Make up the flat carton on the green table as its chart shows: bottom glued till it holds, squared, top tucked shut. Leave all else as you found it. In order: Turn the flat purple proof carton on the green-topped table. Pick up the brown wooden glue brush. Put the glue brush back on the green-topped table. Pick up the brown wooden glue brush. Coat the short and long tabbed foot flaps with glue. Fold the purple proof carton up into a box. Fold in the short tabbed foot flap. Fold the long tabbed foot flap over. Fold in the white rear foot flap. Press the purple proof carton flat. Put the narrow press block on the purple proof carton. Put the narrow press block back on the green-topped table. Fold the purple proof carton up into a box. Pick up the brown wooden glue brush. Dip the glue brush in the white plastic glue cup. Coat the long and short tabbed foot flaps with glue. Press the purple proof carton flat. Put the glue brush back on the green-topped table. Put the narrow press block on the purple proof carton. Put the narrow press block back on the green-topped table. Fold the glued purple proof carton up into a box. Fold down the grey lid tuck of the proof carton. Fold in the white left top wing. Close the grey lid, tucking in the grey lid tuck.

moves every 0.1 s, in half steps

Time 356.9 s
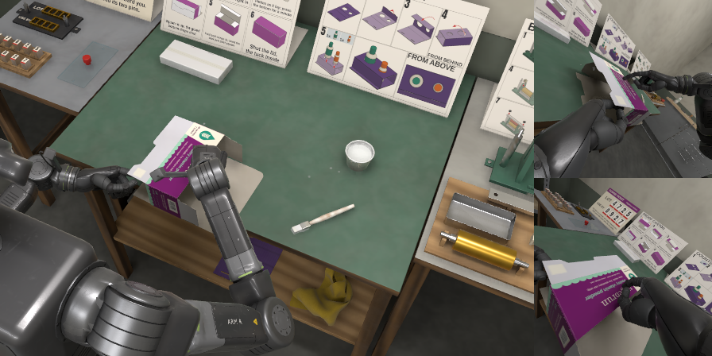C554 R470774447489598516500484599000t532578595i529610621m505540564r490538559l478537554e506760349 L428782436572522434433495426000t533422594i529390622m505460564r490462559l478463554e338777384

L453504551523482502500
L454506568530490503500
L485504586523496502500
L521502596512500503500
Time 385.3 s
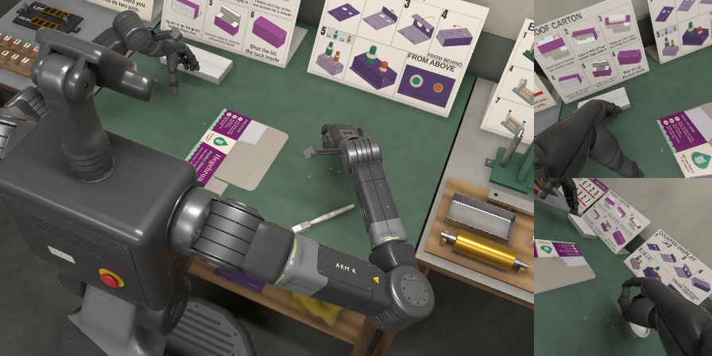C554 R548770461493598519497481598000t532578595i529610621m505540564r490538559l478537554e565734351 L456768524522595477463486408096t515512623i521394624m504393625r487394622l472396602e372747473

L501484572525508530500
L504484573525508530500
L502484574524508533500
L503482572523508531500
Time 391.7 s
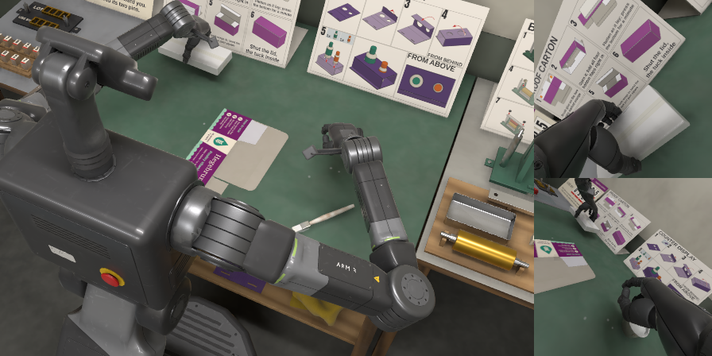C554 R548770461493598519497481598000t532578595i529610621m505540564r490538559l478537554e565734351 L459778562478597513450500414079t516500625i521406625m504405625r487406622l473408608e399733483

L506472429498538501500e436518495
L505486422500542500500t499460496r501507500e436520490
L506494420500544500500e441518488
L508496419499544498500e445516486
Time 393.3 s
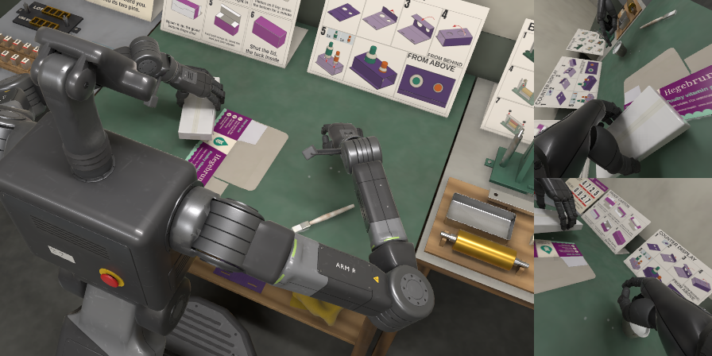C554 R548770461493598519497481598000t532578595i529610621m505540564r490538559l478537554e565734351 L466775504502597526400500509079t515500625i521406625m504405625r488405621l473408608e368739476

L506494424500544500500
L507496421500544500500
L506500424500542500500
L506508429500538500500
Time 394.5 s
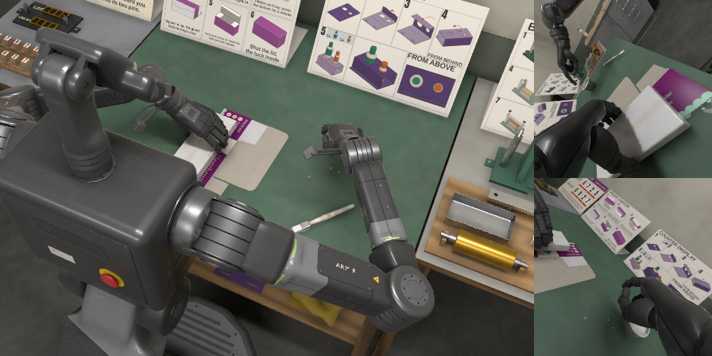C554 R548770461493598519497481598000t532578595i529610621m505540564r490538559l478537554e565734351 L469787484512597523411500546079t515500625i521406625m504405626r488405622l473408608e367744473

L497504499
L499504498
hold
hold
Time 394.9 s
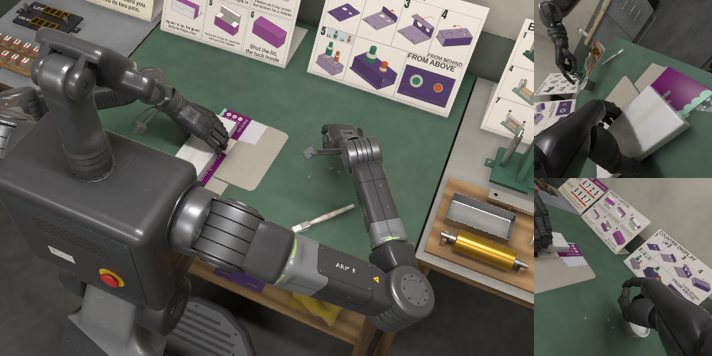C554 R548770461493598519497481598000t532578595i529610621m505540564r490538559l478537554e565734351 L469788484512597523411500546079t515500625i521406625m504405626r487405622l473408608e367744473

hold
L497498499t500470499i499519500m500507500r500505500
L497500499t500490501i500507501m500502500r500502500
Lt500501500i500499500m500499500r500499500
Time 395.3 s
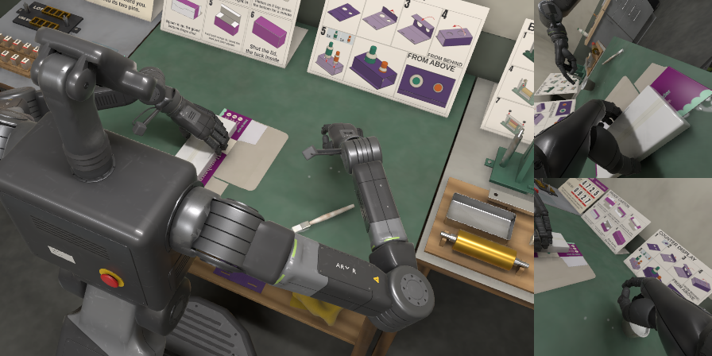C554 R548770461493598519497481598000t532578595i529610621m505540564r490538559l478537554e565734351 L469789484512597523411500546081t515501625i521406625m504405626r487405622l473408608e367744472

Lt500501500l500498500
Lt500501500i500498500m500498500r500498500l500498499
Lt500501500i500498500m500497500r500497500l500497499
Lt500504500i500494500m500494500r500494500l500494497
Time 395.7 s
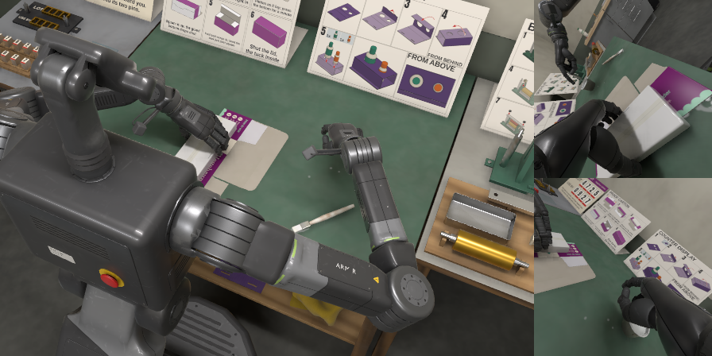C554 R548770461493598519497481598000t532578595i529610621m505540564r490538559l478537554e565734351 L469789484512597523411500546086t515504625i521403625m504402626r487402622l473407608e367744472

L498492501t500508499i500493500m500491500r500493500l500491496
L500476500t500507499r500493500l500493496
L500460500t500504499i500496499r500495500l499493497
L499452498t500502499i500498499l499494497
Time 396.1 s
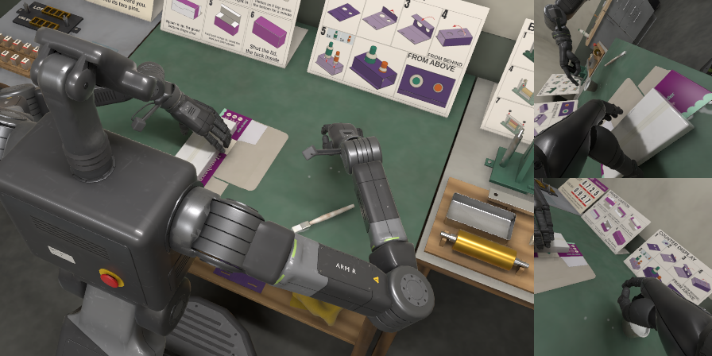C554 R548770461493598519497481598000t532578595i529610621m505540564r490538559l478537554e565734351 L469784484512597523411500546096t515511623i521395624m504394626r487393622l473400605e367743473

L497454499
L497454499
L498462501
L498478501
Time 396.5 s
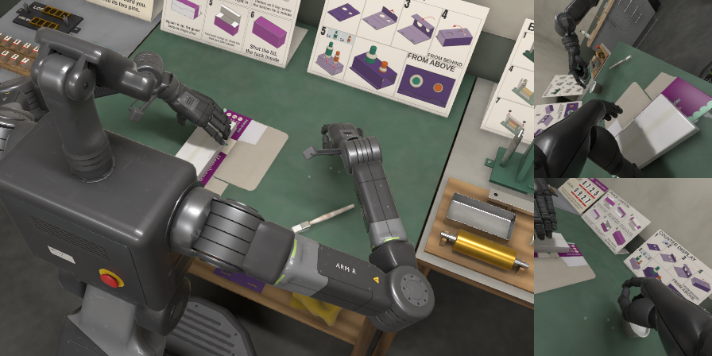C554 R548770461493598519497481598000t532578595i529610621m505540564r490538559l478537554e565734351 L469776484512597523411500546096t515512623i521394624m504394626r487393622l472396602e367740475

hold
L497498499
hold
hold
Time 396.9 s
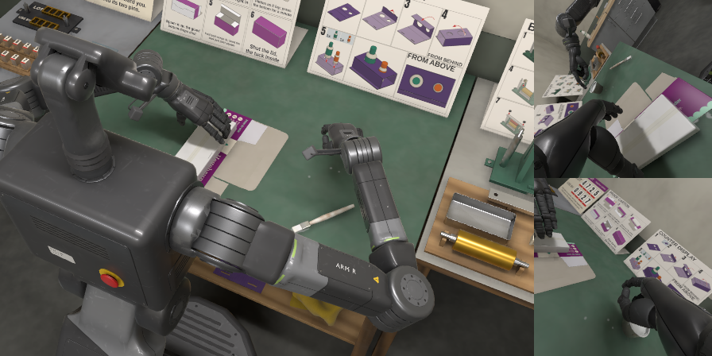C554 R548770461493598519497481598000t532578595i529610621m505540564r490538559l478537554e565734351 L468776484512597523411500546096t515512623i521394624m504394626r487393622l472396602e367740476

hold
hold
hold
hold
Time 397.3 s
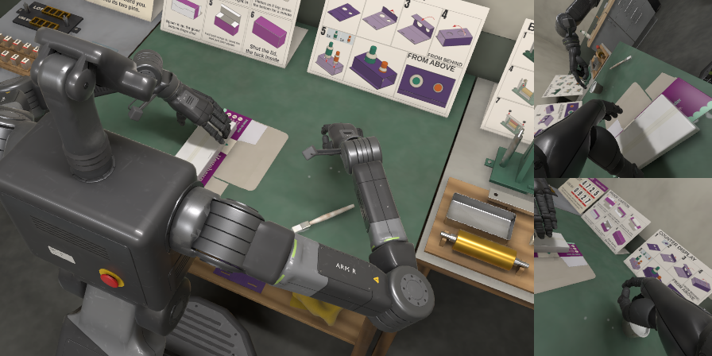C554 R548770461493598519497481598000t532578595i529610621m505540564r490538559l478537554e565734351 L468776484512597523411500546096t515512623i521394624m504394626r487393622l472396602e367740476

hold
hold
hold
hold
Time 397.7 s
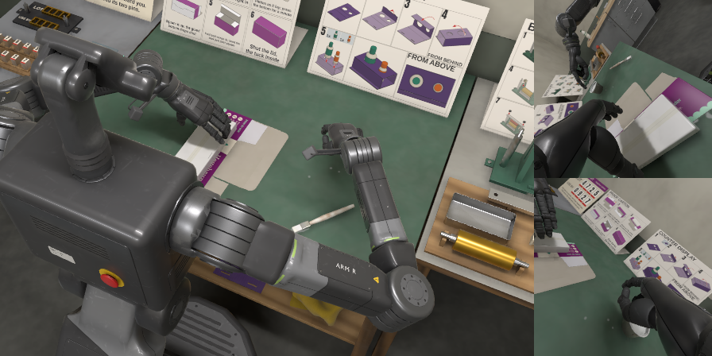C554 R548770461493598519497481598000t532578595i529610621m505540564r490538559l478537554e565734351 L468776484512597523411500546096t515512623i521394624m504394626r487393622l472396602e367740476

hold
hold
hold
hold
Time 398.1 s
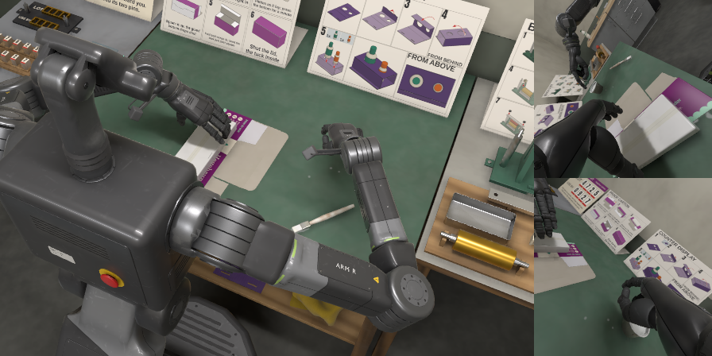C554 R548770461493598519497481598000t532578595i529610621m505540564r490538559l478537554e565734351 L468776484512597523411500546096t515512623i521394624m504394626r487393622l472396602e367740476

hold
hold
hold
hold
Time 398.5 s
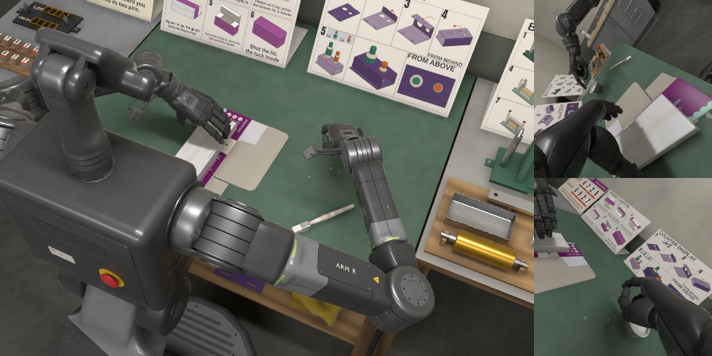C554 R548770461493598519497481598000t532578595i529610621m505540564r490538559l478537554e565734351 L468776484512597523411500546096t515512623i521394624m504394626r487393622l472396602e367740476

hold
hold
hold
hold
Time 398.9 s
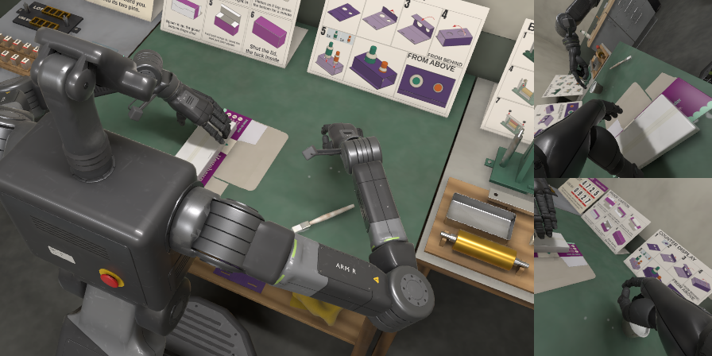C554 R548770461493598519497481598000t532578595i529610621m505540564r490538559l478537554e565734351 L468776484512597523411500546096t515512623i521394624m504394626r487393622l472396602e367740476

hold
hold
hold
hold
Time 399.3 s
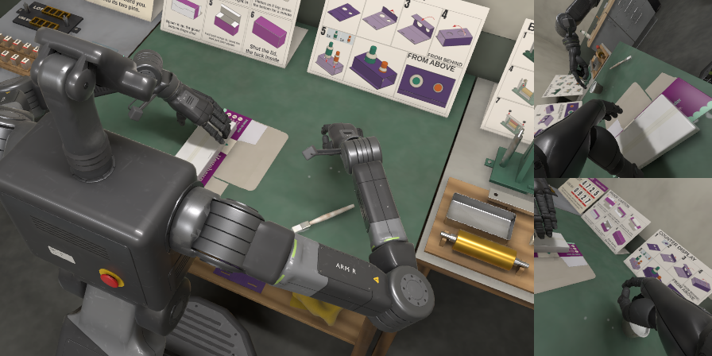C554 R548770461493598519497481598000t532578595i529610621m505540564r490538559l478537554e565734351 L468776484512597523411500546096t515512623i521394624m504394626r487393622l472396602e367740476

hold
hold
hold
hold
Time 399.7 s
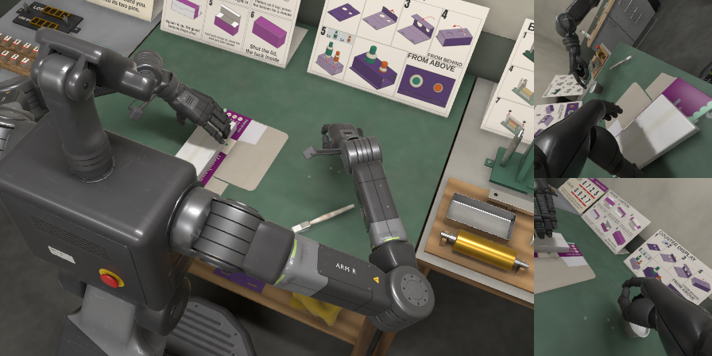C554 R548770461493598519497481598000t532578595i529610621m505540564r490538559l478537554e565734351 L468776484512597523411500546096t515512623i521394624m504394626r487393622l472396602e367740476

hold
hold
hold
hold
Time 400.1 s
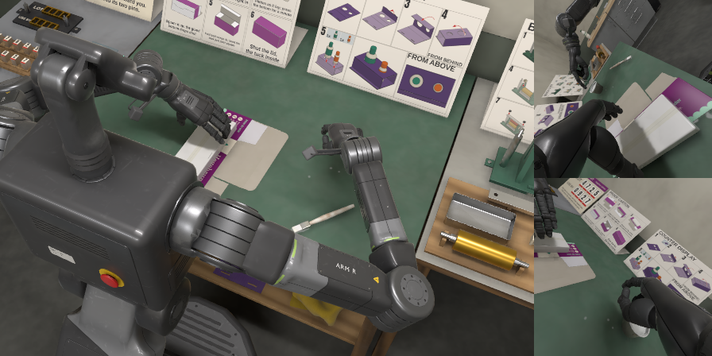C554 R548770461493598519497481598000t532578595i529610621m505540564r490538559l478537554e565734351 L468776484512597523411500546096t515512623i521394624m504394626r487393622l472396602e367740476

hold
hold
hold
hold
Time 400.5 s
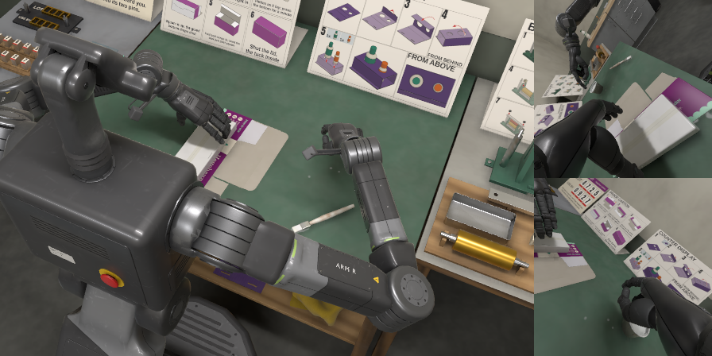C554 R548770461493598519497481598000t532578595i529610621m505540564r490538559l478537554e565734351 L468776484512597523411500546096t515512623i521394624m504394626r487393622l472396602e367740476

hold
hold
hold
hold
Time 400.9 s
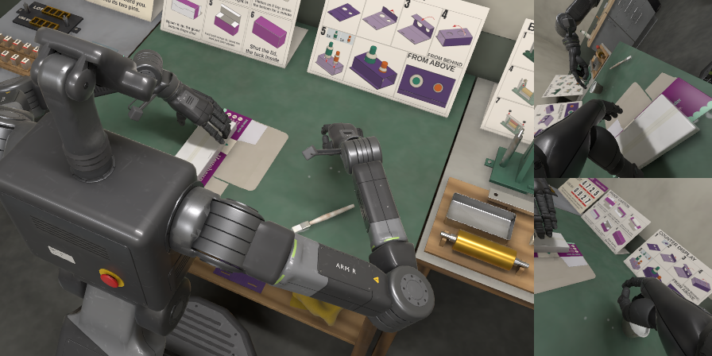C554 R548770461493598519497481598000t532578595i529610621m505540564r490538559l478537554e565734351 L468776484512597523411500546096t515512623i521394624m504394626r487393622l472396602e367740476

hold
hold
hold
hold
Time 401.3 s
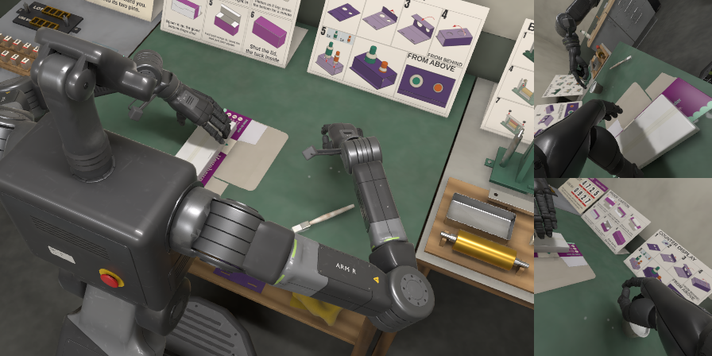C554 R548770461493598519497481598000t532578595i529610621m505540564r490538559l478537554e565734351 L468776484512597523411500546096t515512623i521394624m504394626r487393622l472396602e367740476

hold
hold
hold
hold
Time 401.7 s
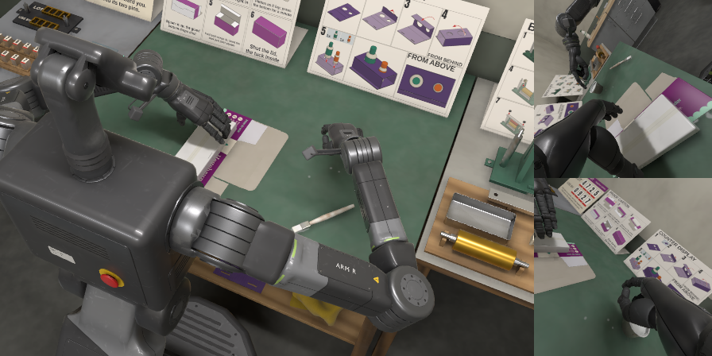C554 R548770461493598519497481598000t532578595i529610621m505540564r490538559l478537554e565734351 L468776484512597523411500546096t515512623i521394624m504394626r487393622l472396602e367740476

hold
hold
hold
hold
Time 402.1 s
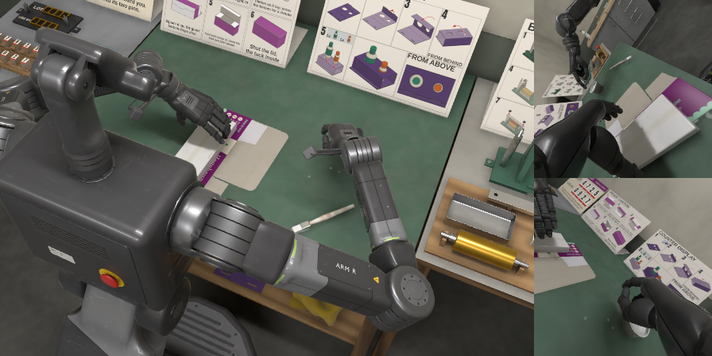C554 R548770461493598519497481598000t532578595i529610621m505540564r490538559l478537554e565734351 L468776484512597523411500546096t515512623i521394624m504394626r487393622l472396602e367740476

hold
hold
hold
hold
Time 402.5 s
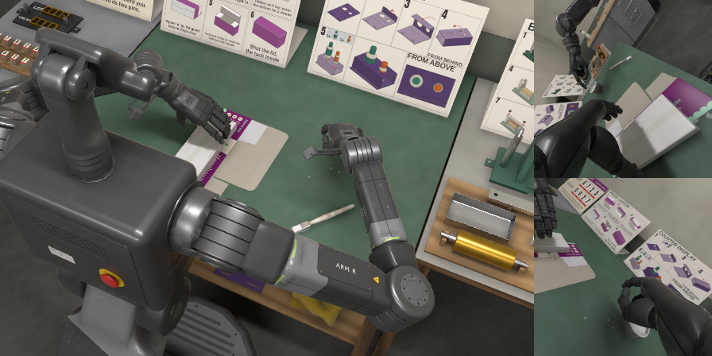C554 R548770461493598519497481598000t532578595i529610621m505540564r490538559l478537554e565734351 L468776484512597523411500546096t515512623i521394624m504394626r487393622l472396602e367740476

hold
hold
hold
hold
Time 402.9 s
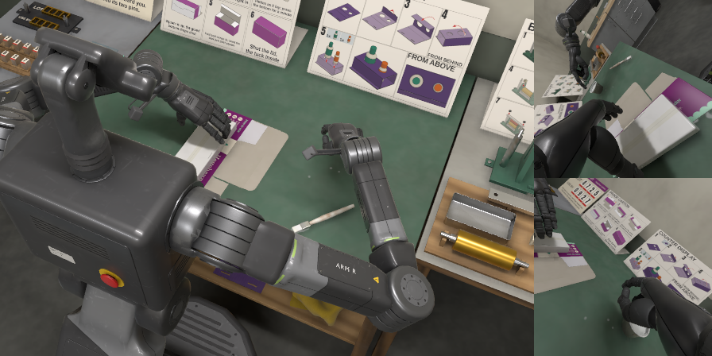C554 R548770461493598519497481598000t532578595i529610621m505540564r490538559l478537554e565734351 L468776484512597523411500546096t515512623i521394624m504394626r487393622l472396602e367740476

hold
hold
hold
hold
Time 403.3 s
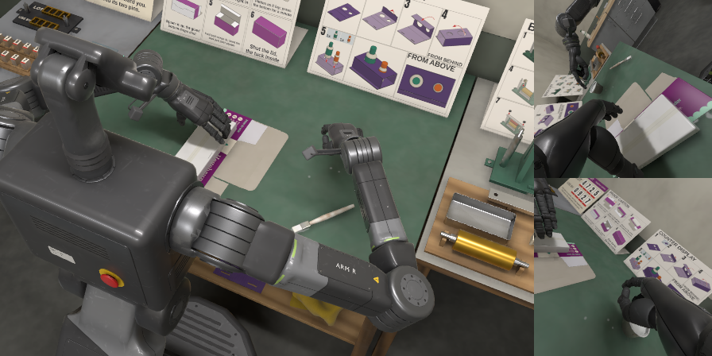C554 R548770461493598519497481598000t532578595i529610621m505540564r490538559l478537554e565734351 L468776484512597523411500546096t515512623i521394624m504394626r487393622l472396602e367740476

hold
hold
hold
hold
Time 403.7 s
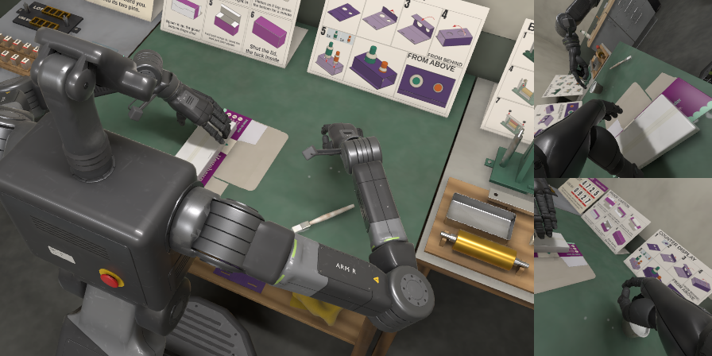C554 R548770461493598519497481598000t532578595i529610621m505540564r490538559l478537554e565734351 L468776484512597523411500546096t515512623i521394624m504394626r487393622l472396602e367740476

hold
hold
hold
hold
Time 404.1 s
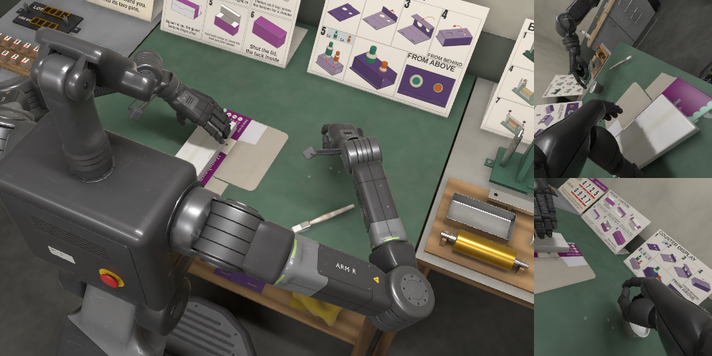C554 R548770461493598519497481598000t532578595i529610621m505540564r490538559l478537554e565734351 L468776484512597523411500546096t515512623i521394624m504394626r487393622l472396602e367740476

hold
hold
hold
hold
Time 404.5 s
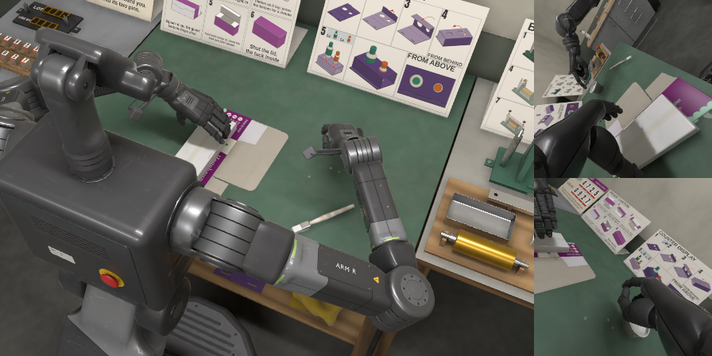C554 R548770461493598519497481598000t532578595i529610621m505540564r490538559l478537554e565734351 L468776484512597523411500546096t515512623i521394624m504394626r487393622l472396602e367740476

hold
hold
hold
hold
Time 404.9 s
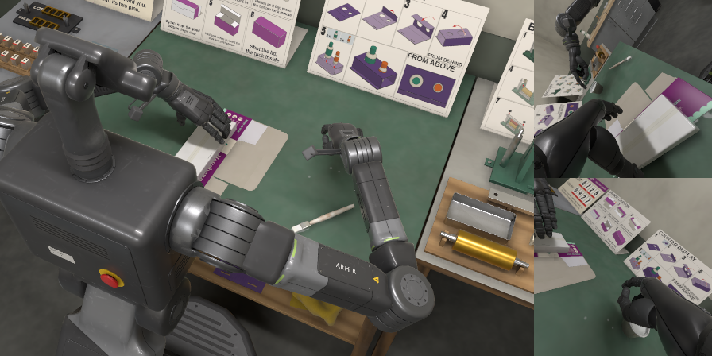C554 R548770461493598519497481598000t532578595i529610621m505540564r490538559l478537554e565734351 L468776484512597523411500546096t515512623i521394624m504394626r487393622l472396602e367740476

hold
hold
hold
hold
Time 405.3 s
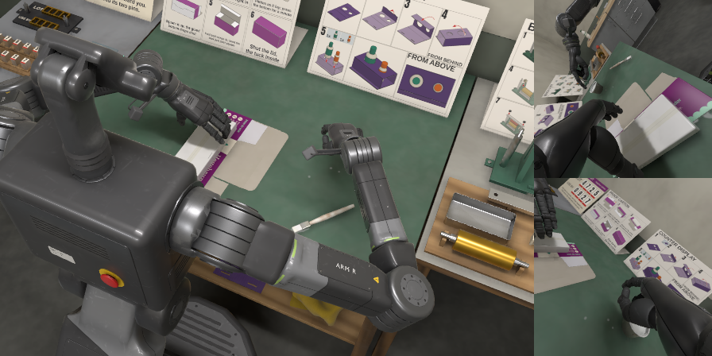C554 R548770461493598519497481598000t532578595i529610621m505540564r490538559l478537554e565734351 L468776484512597523411500546096t515512623i521394624m504394626r487393622l472396602e367740476

hold
hold
hold
hold
